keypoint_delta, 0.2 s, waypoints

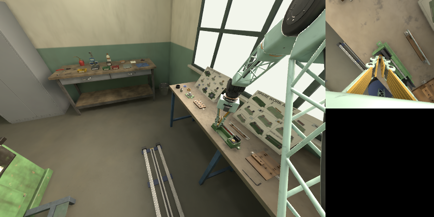R 456 652 616, 0 100 0, 88 0 -47, 9. Base. Camera 728, 0 63 78, 100 0 0

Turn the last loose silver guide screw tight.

R494499505517500504485500495 B500500500
